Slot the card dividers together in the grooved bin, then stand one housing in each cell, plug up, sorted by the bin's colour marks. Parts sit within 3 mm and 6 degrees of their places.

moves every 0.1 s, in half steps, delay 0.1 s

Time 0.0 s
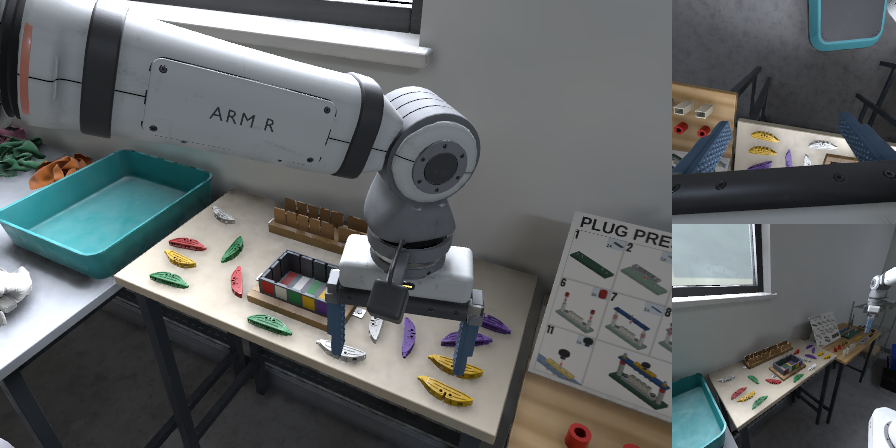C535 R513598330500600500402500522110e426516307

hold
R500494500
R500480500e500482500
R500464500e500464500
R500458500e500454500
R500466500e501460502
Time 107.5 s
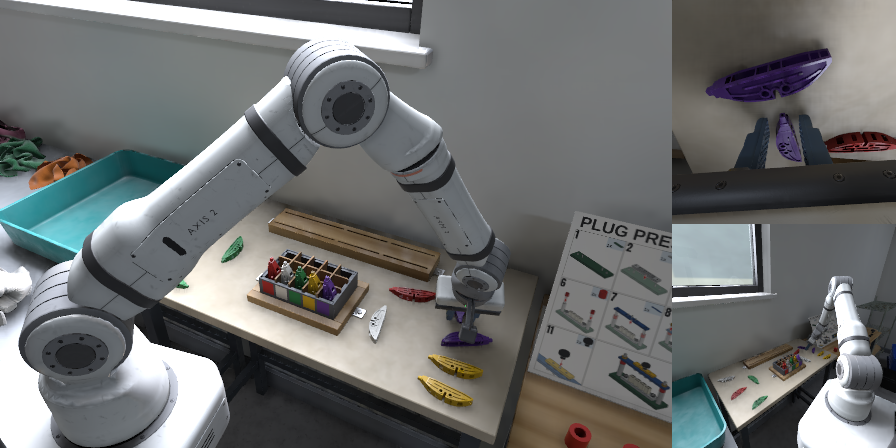C535 R558671415507591541402500518030e498544375

hold
R500500500500500500500
hold
hold
hold
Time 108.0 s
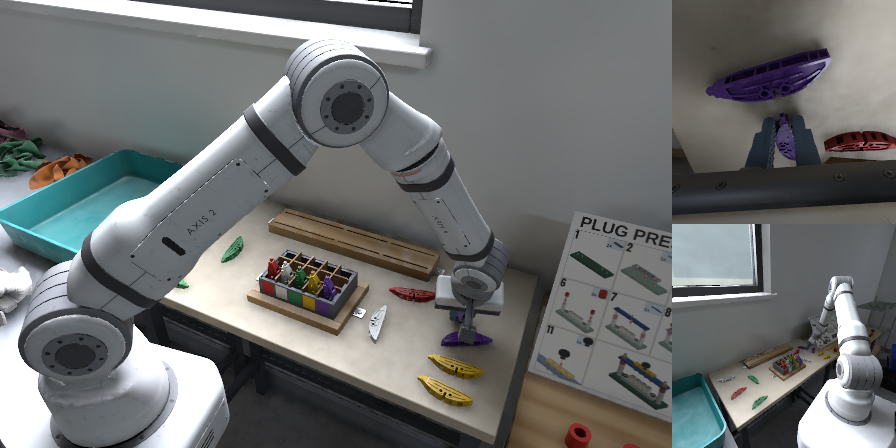C535 R558671415508591542402500518017e498544375

R494474500497500503493
R486446502493502504500
R466432506481504509500
R444438509469508513500
R425446511458510518500
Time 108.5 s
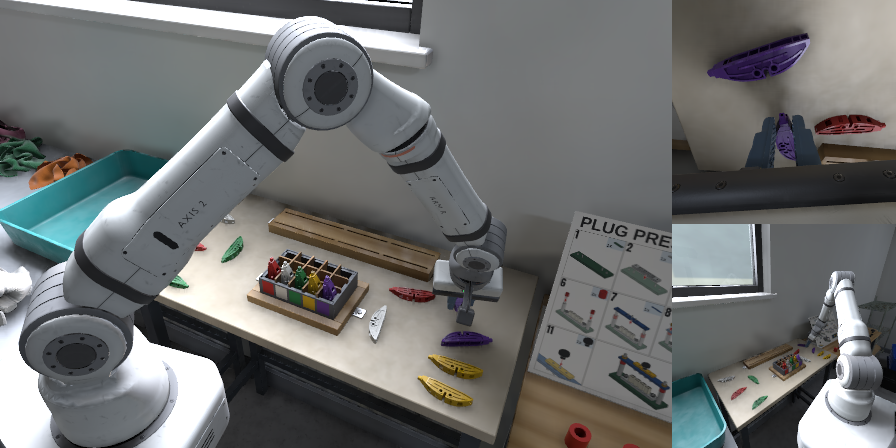C535 R556664415507592538402499519017e492538375

R413448512447512522500
R400446512437516522500
R394442512432518522500
R390438513430518520500
R388438514429516519500
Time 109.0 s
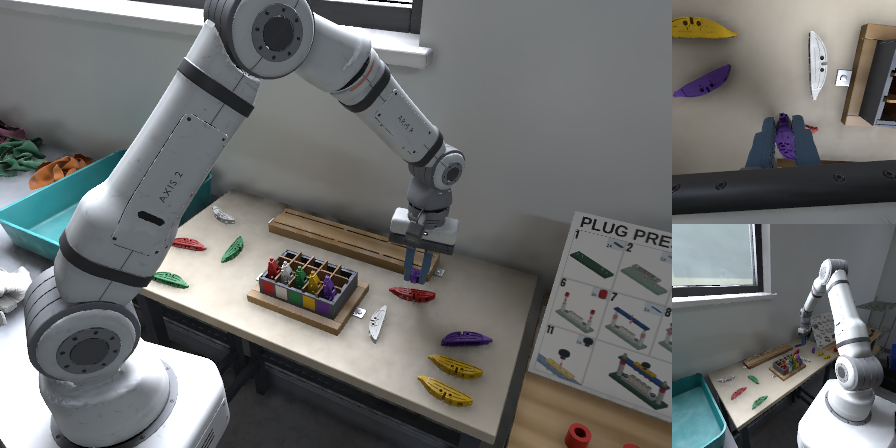C535 R532648418491599490406495533017e476529387

R388436517428516517500
R388436517426514516500
R398450517431512515500
R414470513438510514500
R443502510454508511500
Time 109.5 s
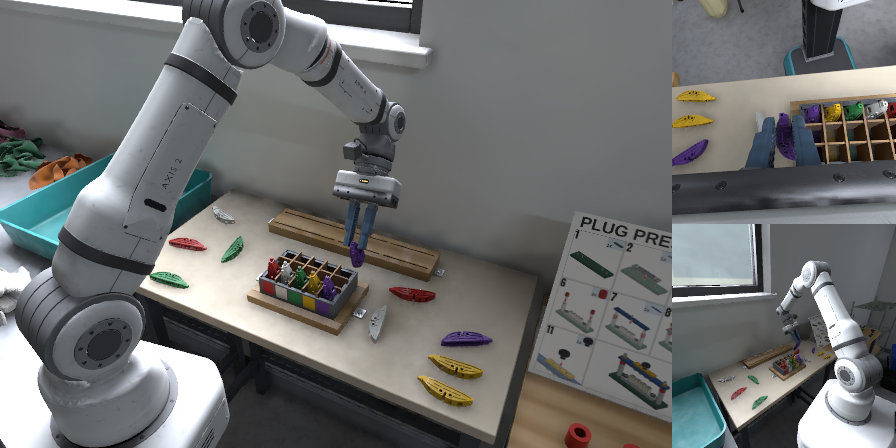C535 R504632421476573436411509544017e468533404

R470526505470504508500
R489524499484502506500
hold
hold
hold
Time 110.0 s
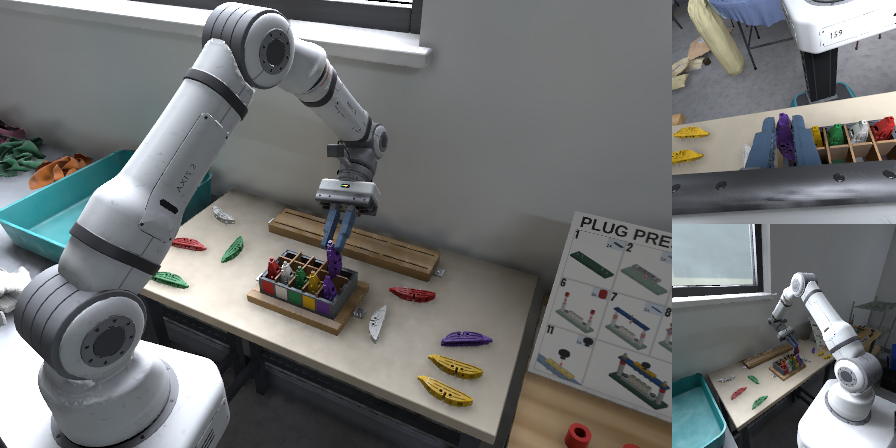C535 R496635423470553421412516544017e470542413

R500514503498500501500
R502528506494498502500
R503538510487498506500
R505540512484500509500
R505542509485500507500
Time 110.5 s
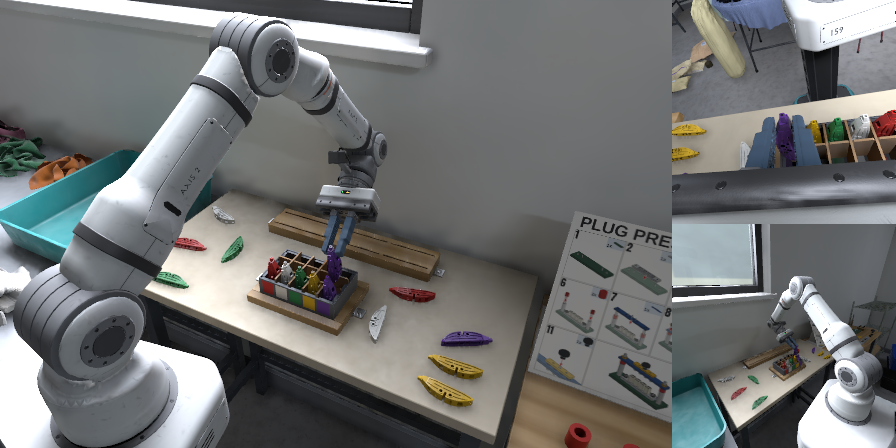C535 R496639424469549419411516543017e472547417

R504542505491500505500
R501540502
R500534500
R500526500
R500518500
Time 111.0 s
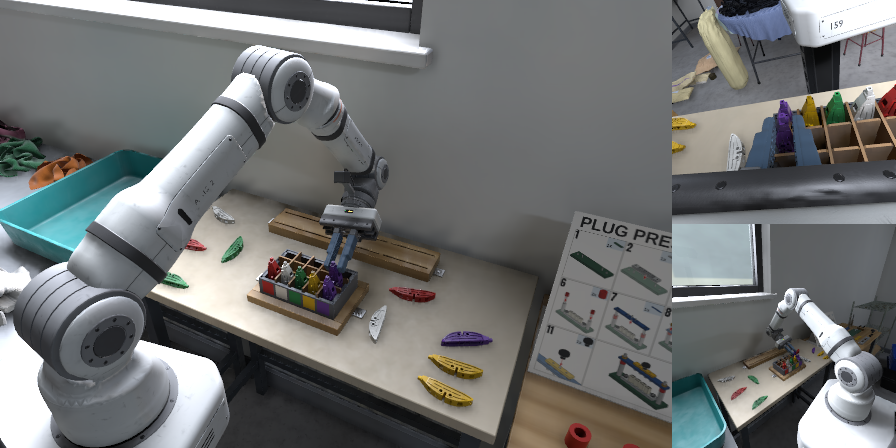C535 R497649425467542415411515542017e476559423

hold
R500502500
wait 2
R500500500500500500510
R500500500500500500504
hold
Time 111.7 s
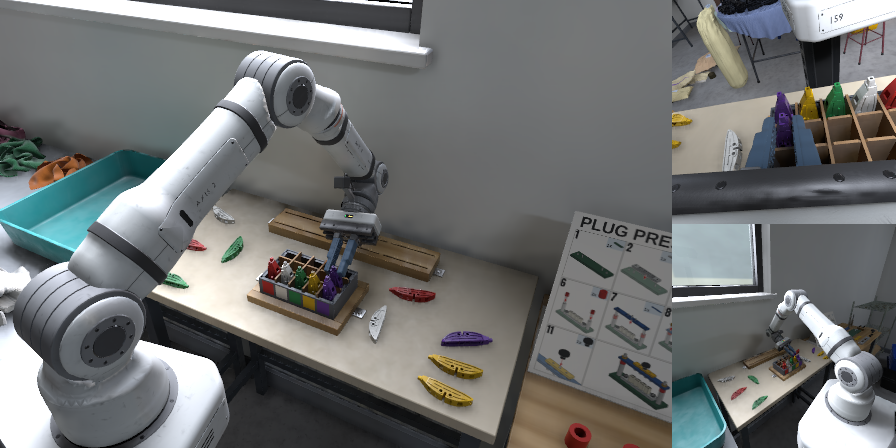C535 R497652425468542415411515542017e476560423

hold
hold
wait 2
R501476502504500499500
R503448503512500495500
R505414506518500490500
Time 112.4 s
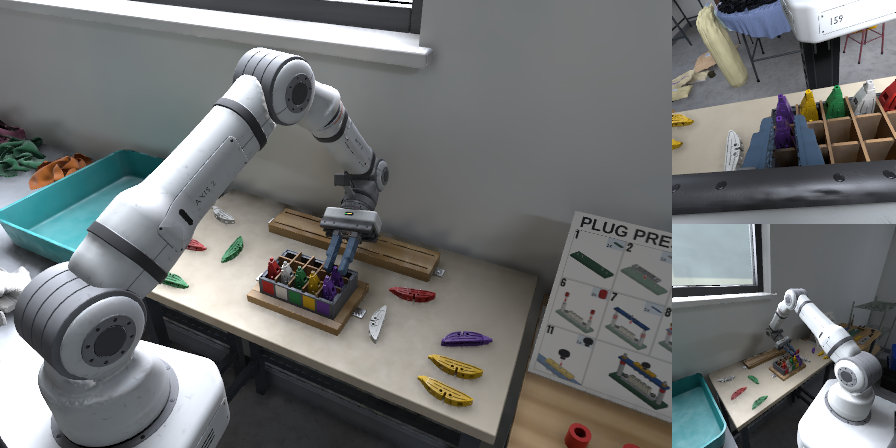C535 R497649426468544416411515542021e476559423

R507392508522502486500
R513384502526506475500
R519392489527512464509
R526430472520520453500
R533478458515530447500
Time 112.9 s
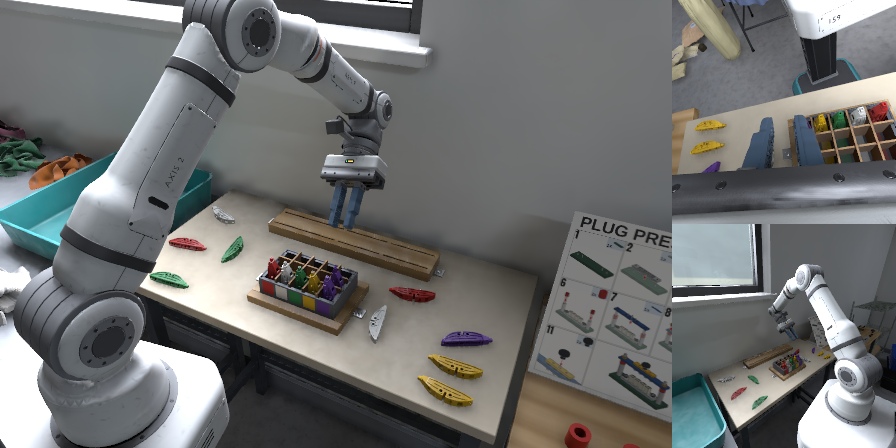C535 R501623425476567430418524551021e466535408

R538520449510536444500
R538538443509540442500
R537546442509540442500
R537548442511542446500
R537548442512544447500
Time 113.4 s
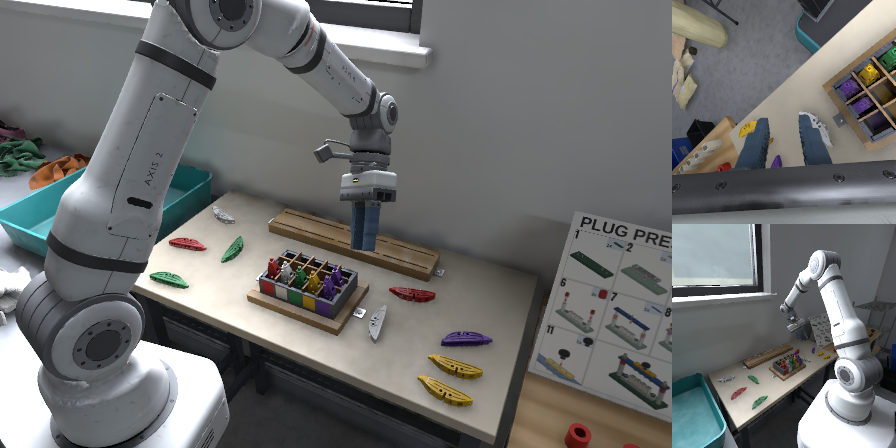C535 R510629412493582443459550576030e463524394

R537546442514544449500
R535544443517544449500
R535546443521546450500
R537546442522548452500
R538544443523548454500
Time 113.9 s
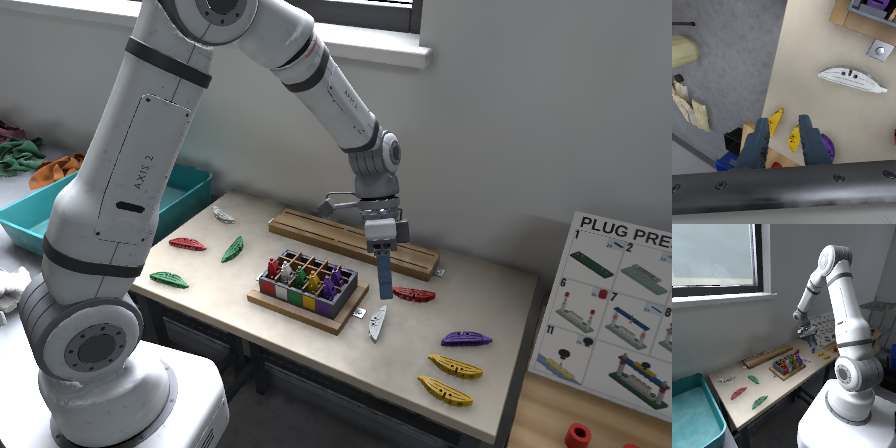C535 R520642397510589456516542589030e463521385

R538546443526546457500
R535548443527546458500
R535552446526542462500
R530556455522536470500
R522554470516524481500
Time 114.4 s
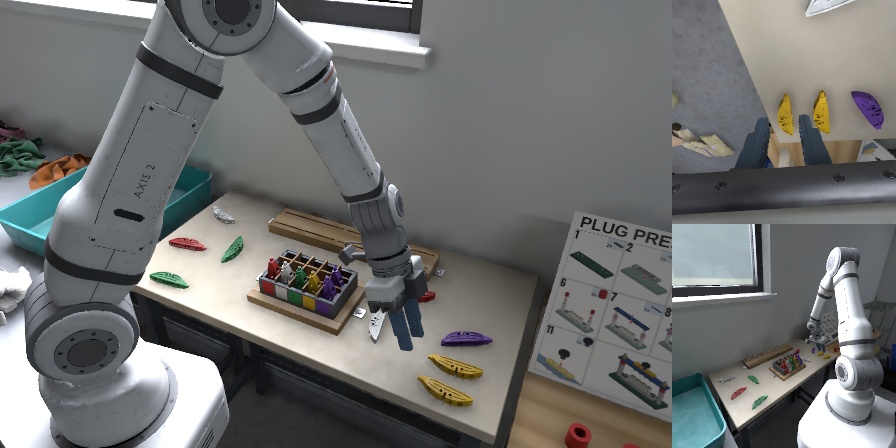C535 R530655382528591469560509580030e469521378

R513548484509512489500
R506528492503504495500
hold
hold
hold
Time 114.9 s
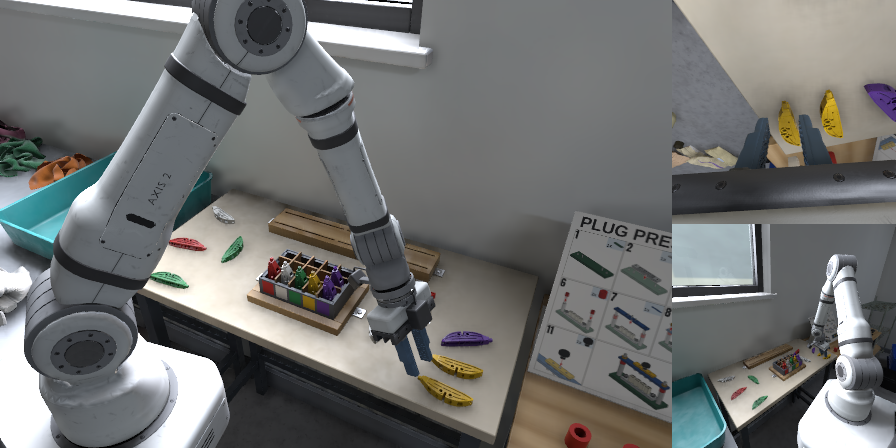C535 R532663379531591472567500574030e476526378

R507518496
R515536490
R516542488
R513532491
R506518495
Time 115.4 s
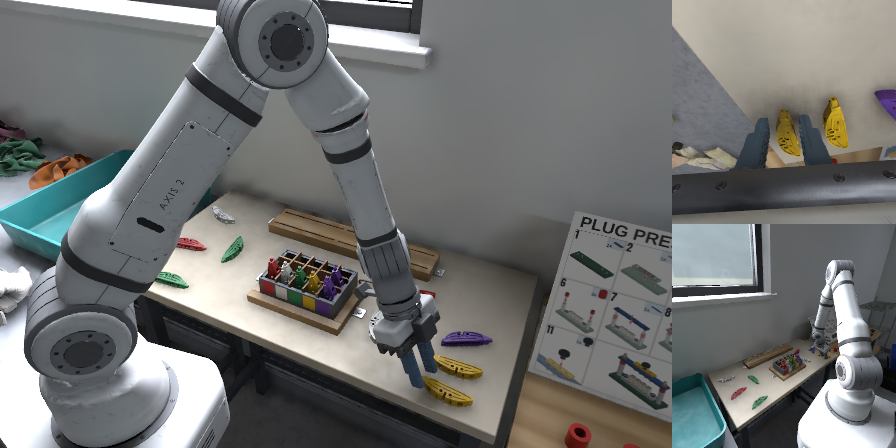C535 R535669377531591472567500574030e481530379

hold
hold
R500500500499500498484
R500500500
R500500500500500500500
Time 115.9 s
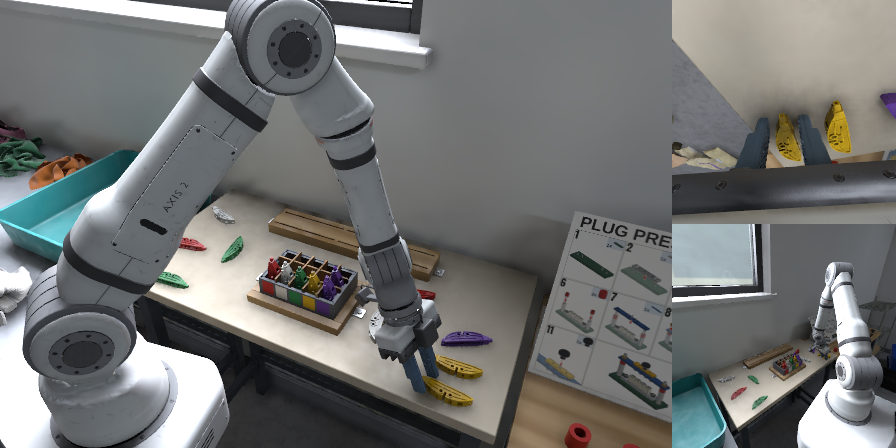C535 R536671377532590472567500574024e484531379

hold
hold
hold
R494478505497496503493
R488456513494490508500
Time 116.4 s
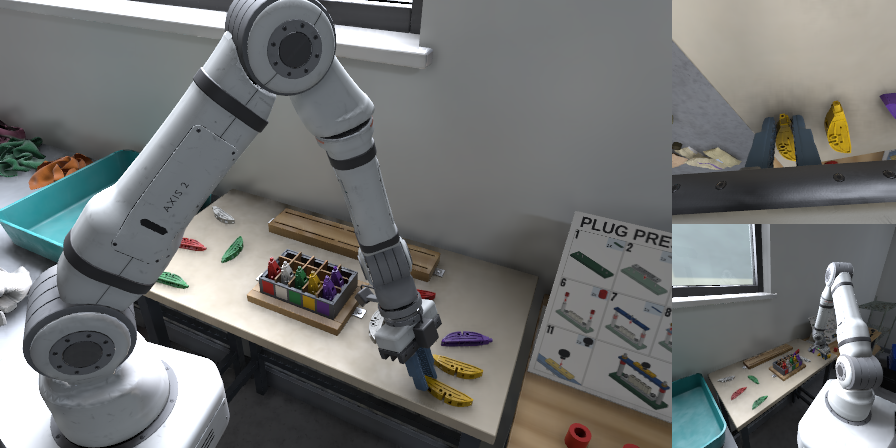C535 R536671377532591472567500574017e484531379

R475440527486478517500
R463438540478466527500
R453436553473456536500
R444432561473450545500
R441430564474448549500
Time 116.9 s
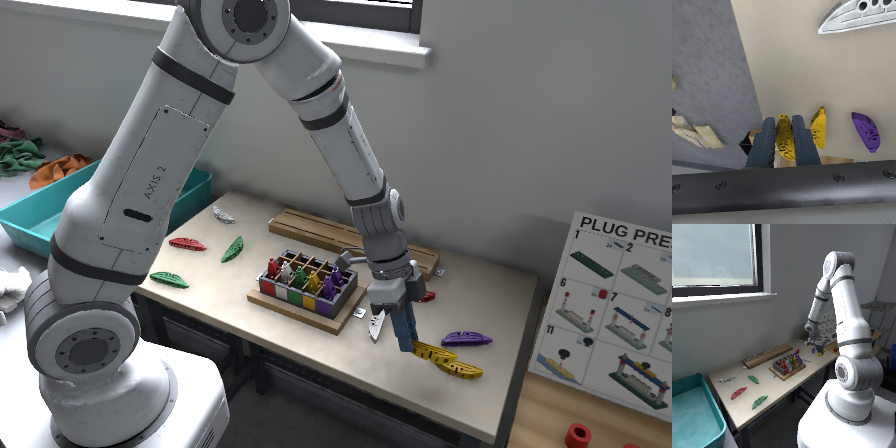C535 R527655386521591463541525587017e472524381

R441428564475448551500
R443428565478448554500
R443428565480450554500
R443428562483450554500
R443426562485450556500
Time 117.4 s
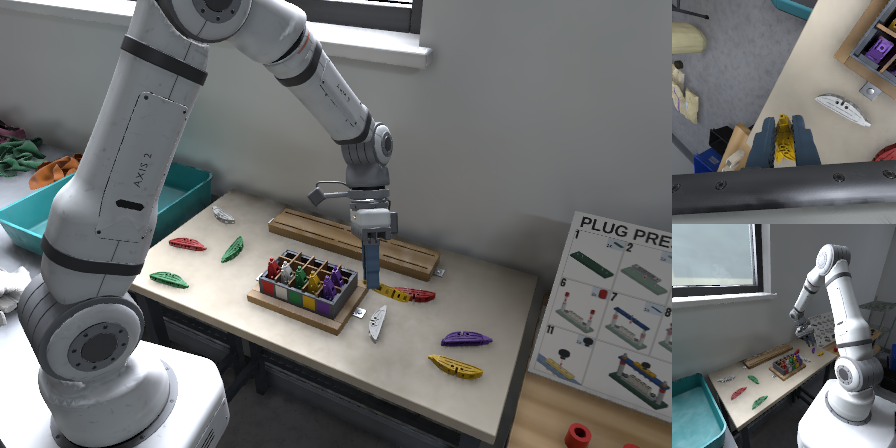C535 R511636403501587450482549585017e461520387

R444426564487452559500
R444428564488454560500
R446432563491456560500
R446444560491458560500
R454484550487466556500
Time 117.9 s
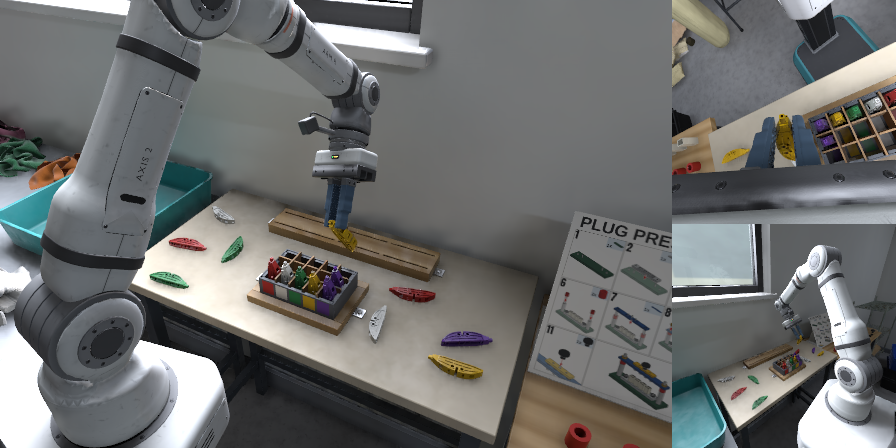C535 R496618419482577438428532561017e457521394

R465530538482474547500
R480566523480486535500
R489578509481494521500
R496572501485498510500
R499556498490498506500
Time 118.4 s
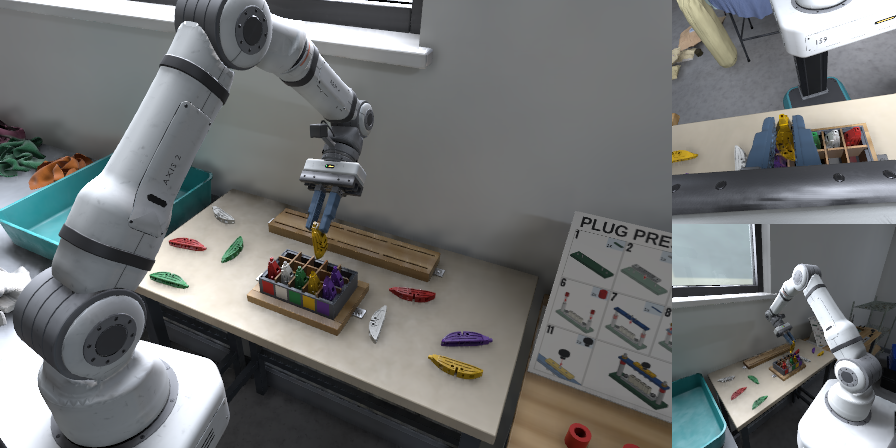C535 R489627426470559425412514545017e463535410

R499532498
hold
hold
hold
R503512503494500500500
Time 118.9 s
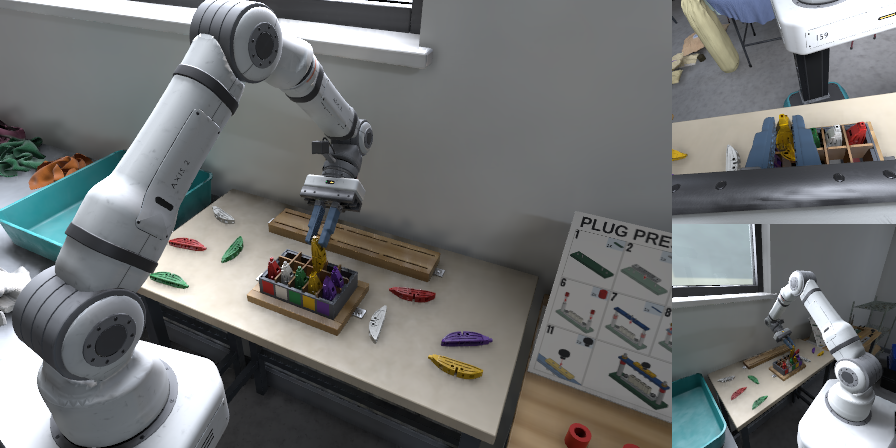C535 R489635426470555422411513544017e466541415

R504526505489502499500
R505536509486500502500
R506540510484500506500
R505542509487500506500
R504544507491500505500
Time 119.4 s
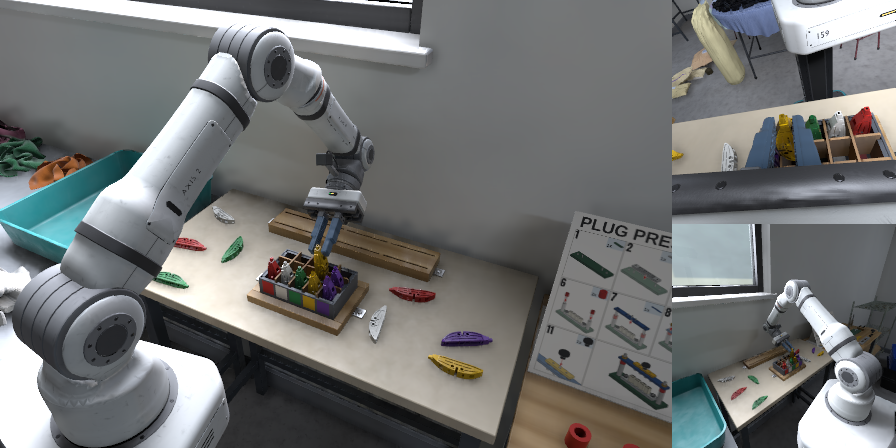C535 R490642428468545417411516543017e469549421

R501540504
R500534500498500501500
R500526500
R500518500
hold
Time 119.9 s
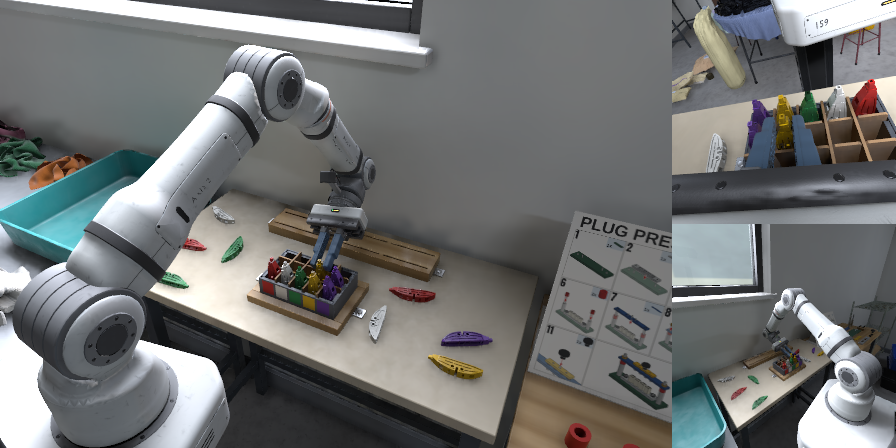C535 R490651429467542415411516542017e472559425

hold
hold
R500500500500500500510
R500500500500500500504
hold
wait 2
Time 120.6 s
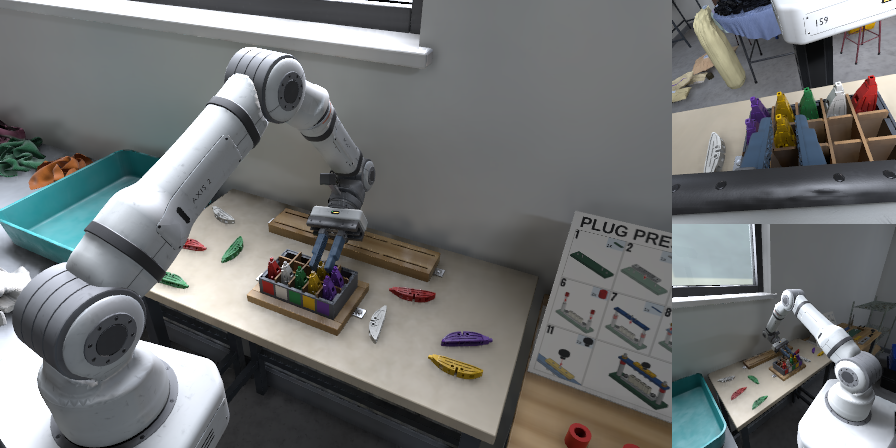C535 R490652429467542415411516542026e472559426

hold
hold
hold
R501474502506500498500
R502446506513500497500
R499412511523498493500
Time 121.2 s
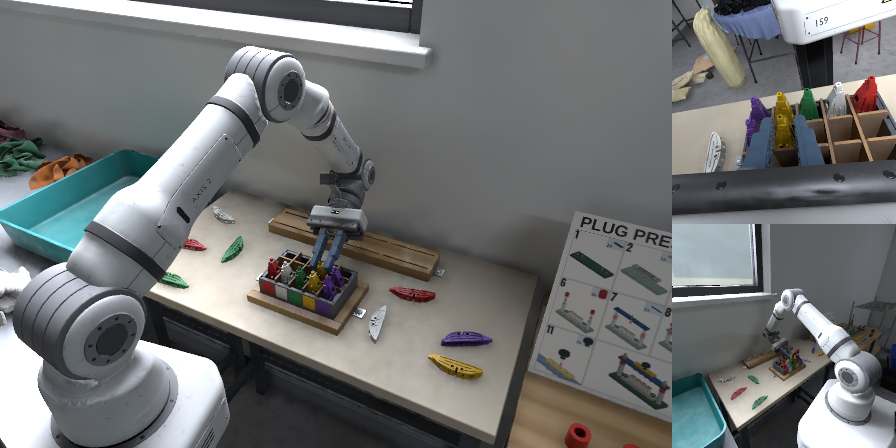C535 R491650429468543416411516542021e472558425

R492396515533496495500
R472406519545490506500
R451436516554482520509
R432480513555472527500
R424514510553466531500
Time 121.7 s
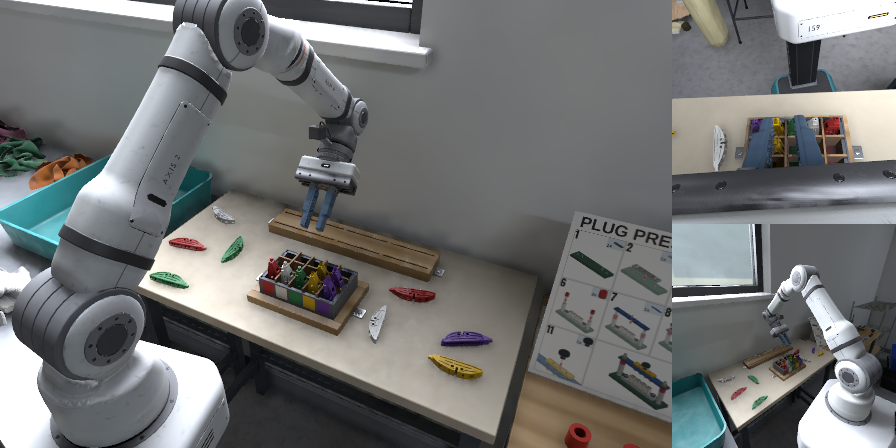C535 R485629433470568433408498539021e461533410

R418534510553464531500
R418540510552462529500
R417538508553460525500
R417538508554458522500
R417536508554458520500
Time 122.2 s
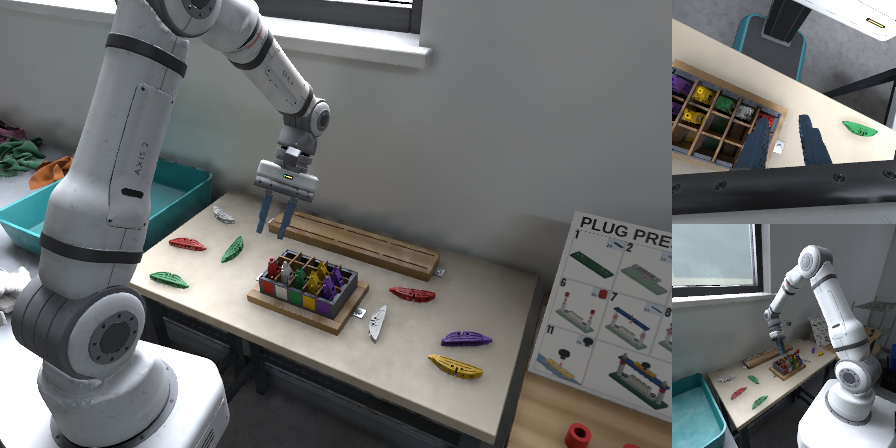C535 R464636435468585459407464498030e449522400

R418538510553456518500
R418536510554456514500
R418536510554454511500
R418534510555454508500
R418534510555454506500
